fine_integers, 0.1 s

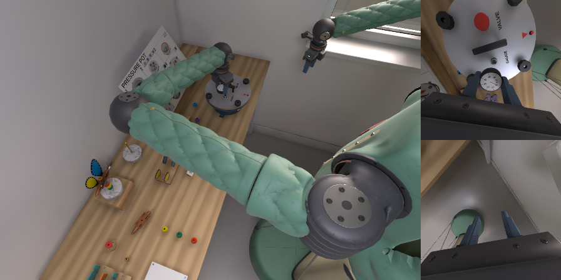R 587 -446 176, 0 1 -100, 13 -99 -1, 45. L 758 -31 171, 0 0 -100, -100 -6 0, 44. Base. Camera 126 475 1073, 42 -28 -86, -61 -79 -4
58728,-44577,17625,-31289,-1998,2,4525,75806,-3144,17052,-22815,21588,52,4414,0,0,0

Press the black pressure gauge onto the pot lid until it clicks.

58749,-44582,17639,-31302,-2001,8,4525,75674,-5261,16064,-22820,21592,4,3427,5,-6,-1
